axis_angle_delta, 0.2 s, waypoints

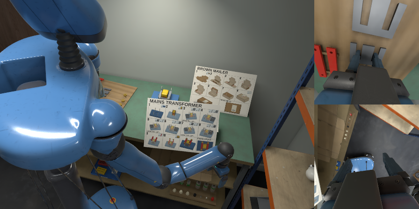R 590 -242 906, 0 0 -100, 0 -100 0, 94. L 141 767 881, 0 0 -100, -63 -78 0, 38. Base. Camera 34 -693 1936, 31 69 -65, 92 -38 4

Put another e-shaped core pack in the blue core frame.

left position: 0.0 0.0 0.1; gripper: 0.0
base: 0.0 0.0 0.0
